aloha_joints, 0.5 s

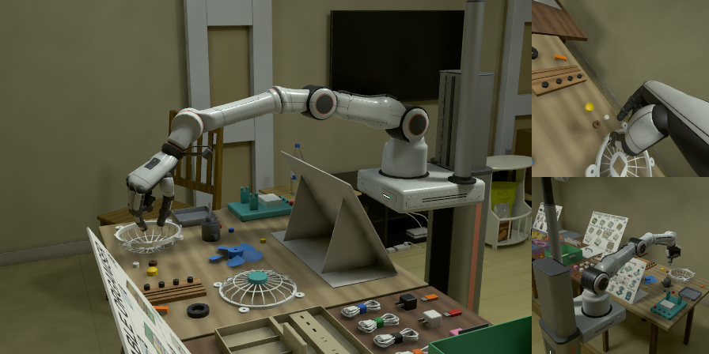R joints -6 69 32 -2 49 -38, 938 133 114, 4 -7 -100, 91 41 1, 16, tips 21 40 176, 22 93 177, 9 62 105, -14 57 93, -30 56 84. Torso joints 583. Base. Camera 1085 1624 631, -30 -92 -26, -95 31 -1
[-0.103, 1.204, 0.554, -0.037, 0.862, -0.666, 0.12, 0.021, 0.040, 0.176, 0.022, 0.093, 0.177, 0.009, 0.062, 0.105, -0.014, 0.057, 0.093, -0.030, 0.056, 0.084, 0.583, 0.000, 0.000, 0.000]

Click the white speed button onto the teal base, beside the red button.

[-0.162, 1.196, 0.664, 0.027, 0.569, -1.073, 0.14, 0.022, 0.038, 0.176, 0.021, 0.095, 0.178, 0.009, 0.062, 0.105, -0.014, 0.057, 0.094, -0.030, 0.055, 0.084, 0.583, 0.000, 0.000, 0.000]
